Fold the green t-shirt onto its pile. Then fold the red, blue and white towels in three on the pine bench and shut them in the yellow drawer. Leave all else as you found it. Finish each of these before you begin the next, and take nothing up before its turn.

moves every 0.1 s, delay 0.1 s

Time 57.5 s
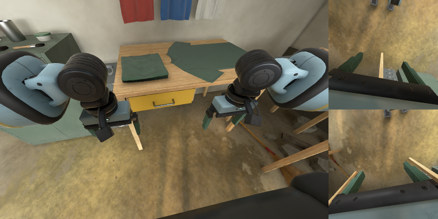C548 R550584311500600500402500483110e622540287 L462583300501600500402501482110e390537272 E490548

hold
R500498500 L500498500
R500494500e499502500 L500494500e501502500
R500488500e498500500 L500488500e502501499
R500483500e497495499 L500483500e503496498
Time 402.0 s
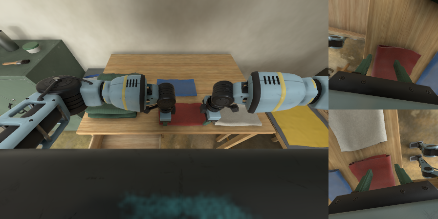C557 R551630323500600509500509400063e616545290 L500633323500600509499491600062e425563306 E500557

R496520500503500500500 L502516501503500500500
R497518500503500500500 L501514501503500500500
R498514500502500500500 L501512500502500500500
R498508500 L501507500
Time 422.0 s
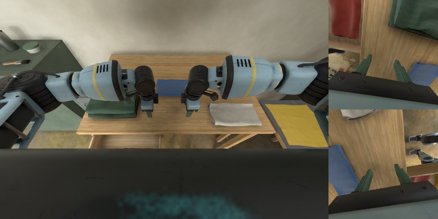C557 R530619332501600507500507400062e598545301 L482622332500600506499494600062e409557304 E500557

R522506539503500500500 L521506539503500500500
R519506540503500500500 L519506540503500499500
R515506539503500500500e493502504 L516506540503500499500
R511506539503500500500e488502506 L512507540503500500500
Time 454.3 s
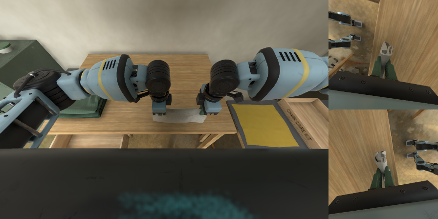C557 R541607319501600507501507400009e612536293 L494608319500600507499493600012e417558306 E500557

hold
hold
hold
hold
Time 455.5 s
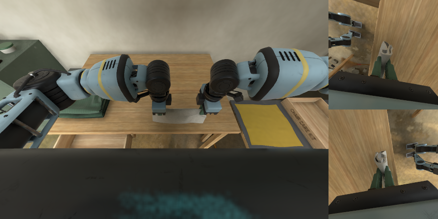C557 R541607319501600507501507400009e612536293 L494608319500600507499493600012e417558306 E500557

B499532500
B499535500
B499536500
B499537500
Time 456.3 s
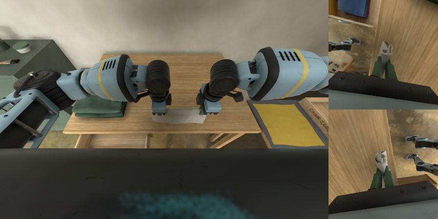C557 R541607319501600507501507400009e612536293 L494608319500600507499493600012e417558306 E500557

B499529500
B499524500
B500520500
B500516500
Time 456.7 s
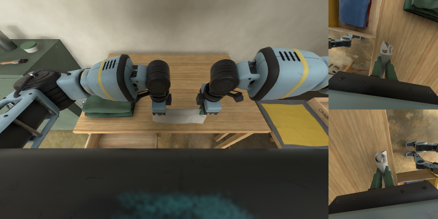C557 R541607319501600507501507400009e613536293 L494608319500600507499493600012e418558306 E500557

B500511500
hold
hold
hold
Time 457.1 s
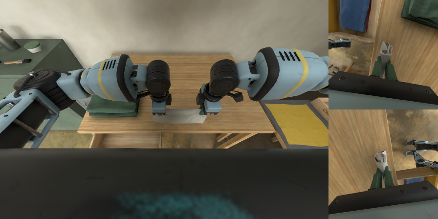C557 R541607319501600507501507400009e613536293 L494608319500600507499493600012e418558306 E500557

hold
hold
hold
hold
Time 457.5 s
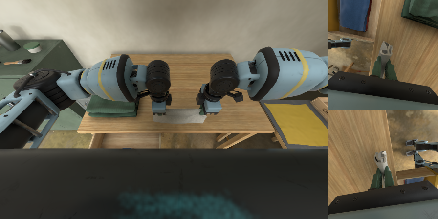C557 R541607319501600507501507400009e612536293 L494608319500600507499493600012e417558306 E500557

R499500498 L499500498
R497500496 L497500496
R494499493499500500500 L494500493499500500500
R491499490 L491500489
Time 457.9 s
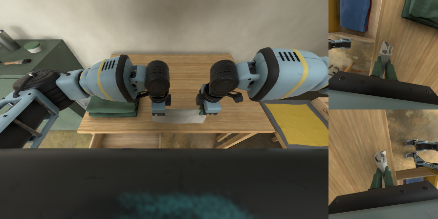C557 R540607318501600507501507400009e612536293 L493608318500600507499493600012e416558306 E500557

R488500486498500500500 L487500485498500500500
R484500483 L484500482
R479500481498500500500 L479500480498500500500
R475500479498500500500 L475501479497500500500
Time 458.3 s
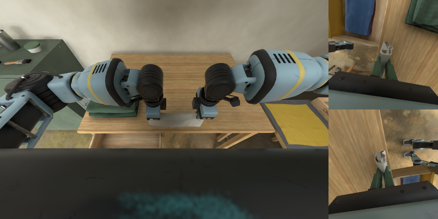C557 R535607313501600505501505400009e609537295 L488608313500600505499495600012e411559304 E500557

R471501479497500500500 L471502480
R468502481e471500516 L468502480498500500500
R466504482498500500500e467501516 L466504482497500500500
R465504483498500500500e465504515 L466505483
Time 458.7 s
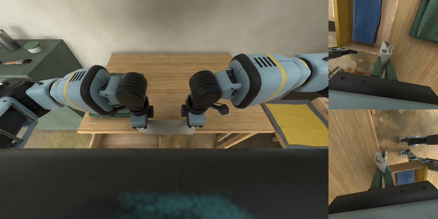C557 R523607304501600503500503400009e598537302 L476609304500600503499497600012e399560299 E500557

R465505486498500501500e464506513 L465505486498500500500
R465506489498500501500 L465505489498500500500
R464506490498500500500 L464506491498500500500
R462506492 L463507492
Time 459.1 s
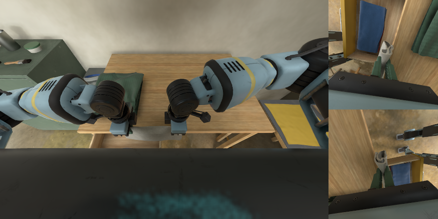C557 R508609298500600500500500400009e583540308 L461611298501600500499500600012e384560290 E500557

R462507494 L463507493498500500500
R462509494499500501500 L463508494
R464510496e464507502 L464509496
R465512497 L465512497
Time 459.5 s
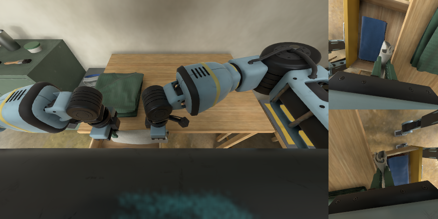C557 R492613295501600499500499400009e566544310 L445615295500600498499502600012e370558276 E500557

R465516498 L466517498
R466521498 L467521498e481492468
R475524498 L474524498
R485524499 L484524499
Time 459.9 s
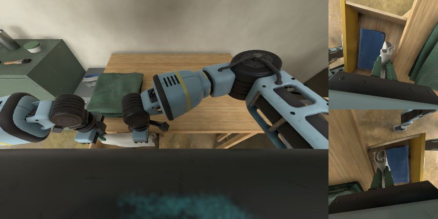C557 R477619294501600498500498400009e550548309 L430621294500600498499502600012e361555261 E500557

R494524499 L494524500
R498522499 L499522500500500499500
R500519499 L500519500
R500516499 L500515499
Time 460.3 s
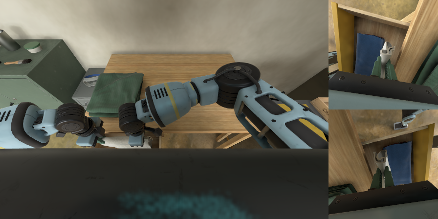C557 R473630294500600498500498400009e545555307 L425632293500600498500502600012e360557258 E500557

R500511500 L501510500
R501507500 L500507500
hold
hold
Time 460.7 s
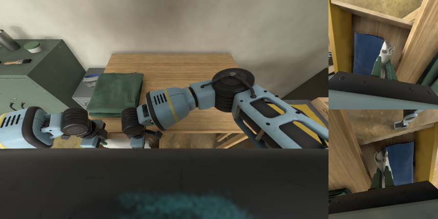C557 R473635294500600498500498400009e545558307 L425637293501600499499501600012e360559258 E500557

R500500500
hold
hold
hold
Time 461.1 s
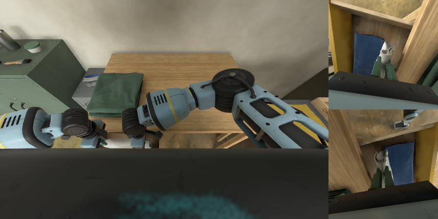C557 R473635294500600499500499400009e545558307 L425637293501600499499501600012e360559258 E500557

hold
hold
hold
hold
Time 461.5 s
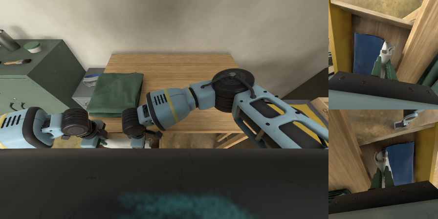C557 R473635294500600498500498400009e545558307 L425637293501600499499501600012e360559258 E500557

R500501500 L500501500
R500502499499499500500 L501503499499500500500
R500505497 L501506497
R501508496 L501508497499500500500
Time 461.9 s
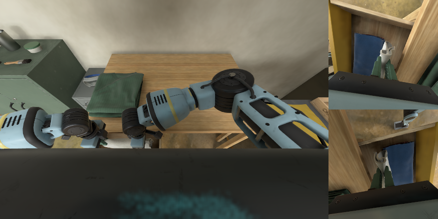C557 R473636294500600498501498400009e545558307 L426638293501600498499502600012e360560258 E500557

R501511495498500500500 L500510496498500500500
R500514495e497506498 L500513495
R500516494498500500500 L500516494498500500500
R500517493498500500500 L500518493
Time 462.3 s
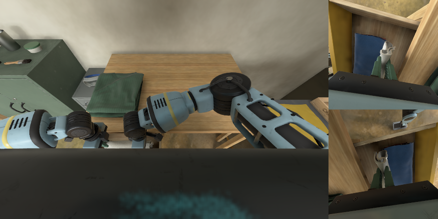C557 R473640292500600496501496400009e544561306 L426642292501600496499504600012e361562259 E500557

R500518492498499500500 L500518492498500500500
R500518491498499500500 L501517491
R500517489498500500500 L501517489498500500500
R501516487498500500500 L500517488498500500500
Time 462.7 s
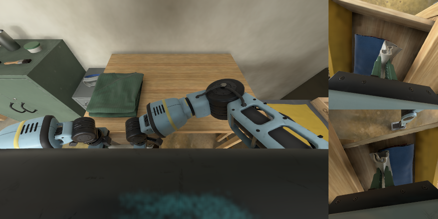C557 R473648289500600494502494400009e543566304 L426650288501600494499506600012e362565259 E500557

R501515486498500500500 L500515486498500500500
R501515485497500500500 L500514485498500500500e501503500
R500514484 L500514484498500500500
R500513483498500500500 L500513484
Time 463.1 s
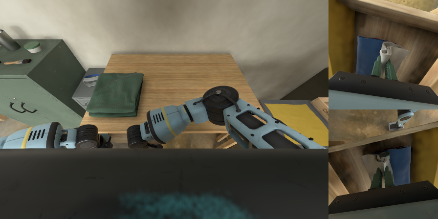C557 R473655283501600491501491400009e542571302 L426657282501600491499509600011e363567258 E500557

R500511483 L500512482498500500500
R500510482 L500510482
R500508483499500500500e495504496 L500508483
R500506484 L500505485
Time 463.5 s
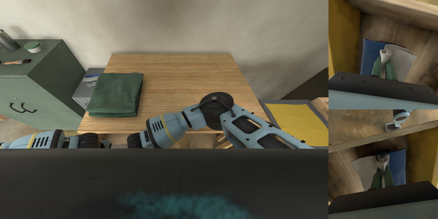C557 R473660275501599490501490401008e541575300 L426662275500599489499511599011e363569256 E500557

R500503487 L500503488
R501503489 L500503489
R500502493 L500502493
R500501496 L499501496
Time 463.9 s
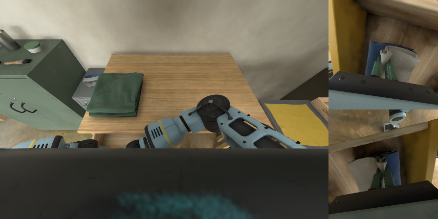C557 R473662270501599490501490401008e539577299 L426664269501599490499510599012e362570254 E500557

R500500498
L500500499
hold
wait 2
R500500498500500500537 L500500498500500500533
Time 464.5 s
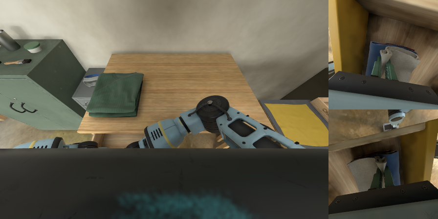C557 R473662269501599490501490401008e539577298 L426664268500599489499511599012e362570254 E500557

R500500496 L499500496
R500499497
L500499499
R500499501500501501500
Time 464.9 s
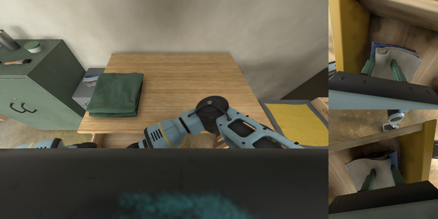C557 R473662268501599490501490401045e539577298 L426664267500599490499510599045e362570253 E500557

R500499500 L500498500
R500497500500500500500 L500498500
R500496500 L500496501
R500493501499500500500 L500493501499500500500
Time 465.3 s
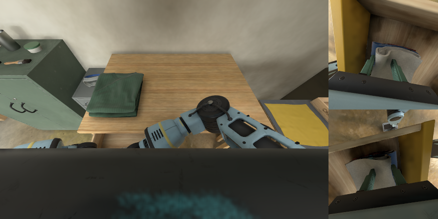C557 R473661268500599490501490401045e539577299 L426663267500599490499510599045e361570253 E500557

R500490502 L500490502
R500487504499500500500 L500487504499501500500
R500485505499500500500 L500485505
R501484506 L500484506499500500500
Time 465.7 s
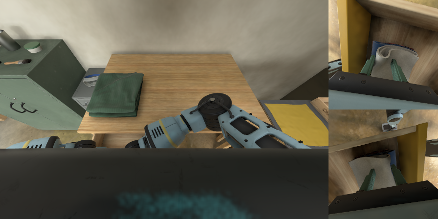C557 R473657268500599488501488401045e540575300 L426659268500599488500512599045e361568253 E500557

R501484507499500500500 L501483506
R500483509 L501483509
R500483511499500499500 L501483511499500500500
R500482513e503485507 L500481513
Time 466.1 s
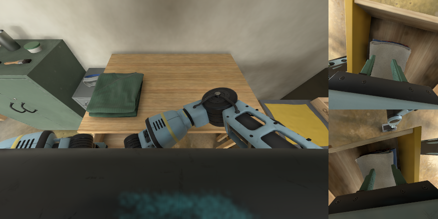C557 R473650272500599487501487401045e542571302 L426652271501599487500513599045e360565253 E500557

R501481515 L500480514
R501479517 L501480516
R501479518499500500500 L501480518
R500479519 L501479520499500500500
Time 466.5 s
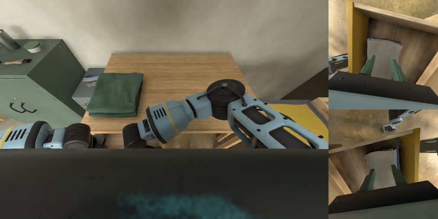C557 R474641278500599487501487401045e544565305 L426643277500599487499513599045e360562255 E500557

R501481519 L501480519
R501488512 L501488512
R500496504 L500496504
hold
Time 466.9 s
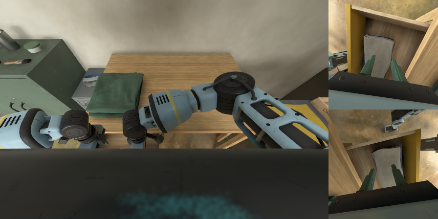C557 R474634285500599486501486401045e547560306 L427635284501599486499514599045e360560258 E500557

hold
B499500500
R500500501 B492500500
B480500500
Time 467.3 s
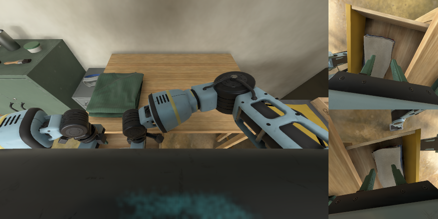C557 R474634285500599486501486401045e547560306 L427635285501599486499514599045e360560258 E500557

B465500499
B453500499
B444500500
B440500500
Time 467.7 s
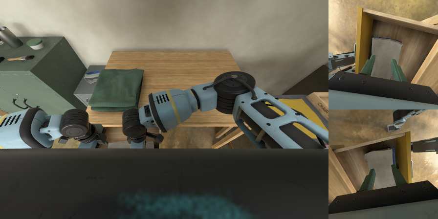C557 R474634285500599486501486401045e547560306 L427635284500599486499514599045e360560257 E500557

B440500499
B443500499
B450500499
B461500500
